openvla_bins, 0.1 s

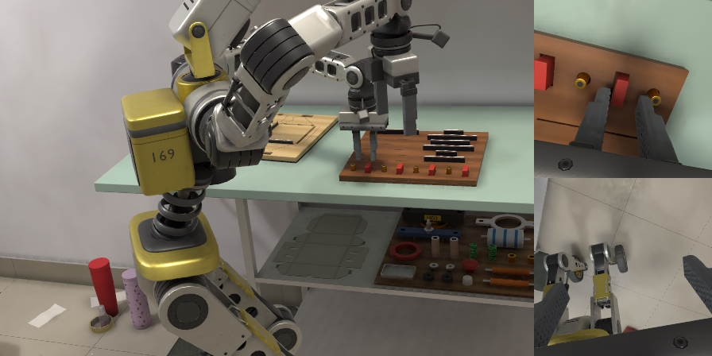R 226 -106 1349, 12 90 41, 25 37 -89, 110. L 244 -56 1886, 11 91 41, -94 -4 34, 26. Base. Camera 811, -12 -90 -41

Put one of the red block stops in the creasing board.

128 128 128 128 128 128 255 129 128 128 127 128 128 60 128 128 128
